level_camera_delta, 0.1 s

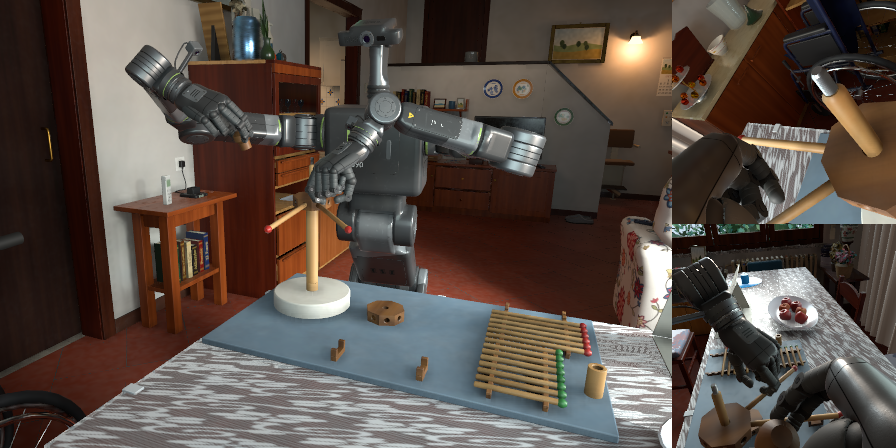R -203 67 1031, 52 76 38, 66 -8 -74, 30, tips 15 25 124, 23 69 125, 6 69 125, -10 43 56, -22 42 51. L -9 209 979, -2 100 -3, 90 3 43, 8, tips 18 -31 106, 18 -64 108, 6 -43 74, -10 -40 66, -21 -40 58. Base. Camera 476, 0 24 97, 100 -1 0

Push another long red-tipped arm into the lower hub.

R501500500500500500485t501512497i499495498m500494498r500499500l500500500 L560504503492494513499t500499500i500501500m500500501r500500500l500500501 B500500500
